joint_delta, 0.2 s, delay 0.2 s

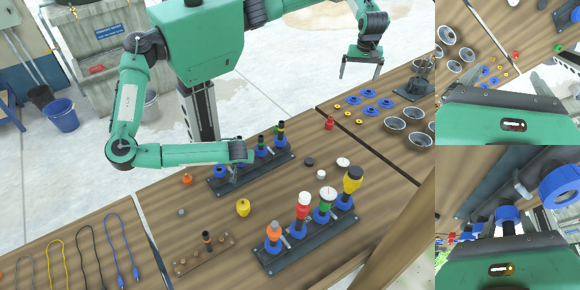R joints 65 33 -91 101 -81 73 -83, 431 -53 96, -45 30 -84, -56 -83 0, 52. L joints 122 77 -121 112 96 -88 -14, 491 455 319, 0 0 -100, -73 -69 0, 108. Torso joints 776. Base. Camera 1093 -414 983, -64 26 -72, 48 87 -11

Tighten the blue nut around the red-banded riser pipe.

R500500500499501501500516 B500500500
